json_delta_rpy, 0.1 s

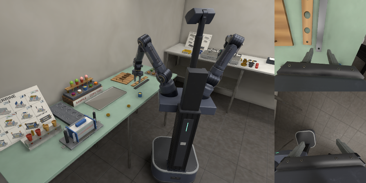R 388 -407 314, 0 0 -100, 0 -100 0, 110. L 306 447 81, 0 0 -100, -50 -87 0, 48. Base. Camera -1290 354 888, 86 5 -50, 7 -100 3

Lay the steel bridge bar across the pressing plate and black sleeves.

{"base": {"forward": 7.1, "left": -3.4, "turn_left": -0.3}}
